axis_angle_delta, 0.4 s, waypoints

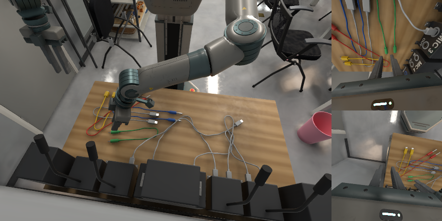R 497 -402 204, 17 0 -99, 0 100 0, 30. L 654 -169 81, 11 -41 -91, 97 26 1, 27. Base. Camera 933 81 693, -52 -7 -85, -13 99 0

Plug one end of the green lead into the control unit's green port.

right position: 0.0 0.0 0.0
left position: 0.4 -1.5 -6.1; rotation: -0.17 0.39 -0.91 1.3
base: 0.0 0.0 0.0
